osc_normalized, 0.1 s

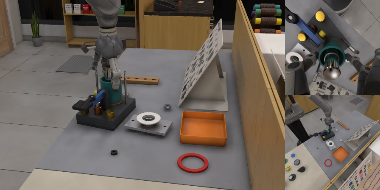R 532 281 128, -1 2 -100, -50 86 2, 80, tips 0 -53 176, 30 124 157, 0 50 178, -30 125 157. Base. Camera 812 -893 625, -12 90 -42, 99 13 -2

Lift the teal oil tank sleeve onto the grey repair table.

[0.000, 0.000, 0.000, 0.000, 0.000, 0.000, 0.09, 0.000, 0.048, -0.003, 0.000, -0.021, 0.014, 0.000, -0.068, -0.009, 0.000, -0.022, 0.019, 0.000, 0.000, 0.000]
